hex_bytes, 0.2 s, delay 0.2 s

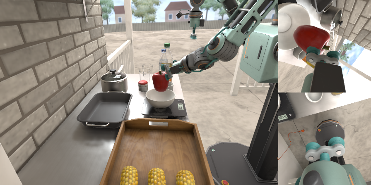R 297 149 969, 0 100 0, 13 0 99, 40. L 109 259 727, -68 46 57, -36 -89 29, 0. Camera 467, -2 44 90, 100 4 0

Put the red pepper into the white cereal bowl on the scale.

8007FF8008008008000007FC74F864800800800FFF
